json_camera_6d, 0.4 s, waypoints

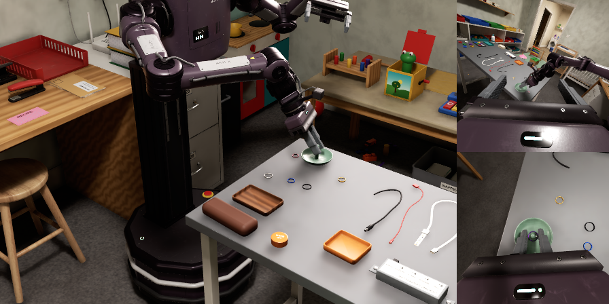R 248 -12 1634, 51 83 24, -39 47 -79, 22. L 293 -385 1742, -19 64 -74, -96 -27 1, 110. Camera 1666, -3 -86 -51
{"right": {"position": [0.248, -0.012, 1.634], "rotation": [0.767, -0.306, -0.564, -0.393, 0.472, -0.789], "gripper": 0.022}, "left": {"position": [0.293, -0.385, 1.742], "rotation": [0.190, -0.718, -0.670, -0.963, -0.268, 0.014], "gripper": 0.110}}

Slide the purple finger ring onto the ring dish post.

{"right": {"position": [0.249, 0.003, 1.643], "rotation": [0.762, -0.303, -0.572, -0.401, 0.473, -0.785], "gripper": 0.037}, "left": {"position": [0.293, -0.385, 1.742], "rotation": [0.189, -0.718, -0.670, -0.964, -0.267, 0.015], "gripper": 0.110}}
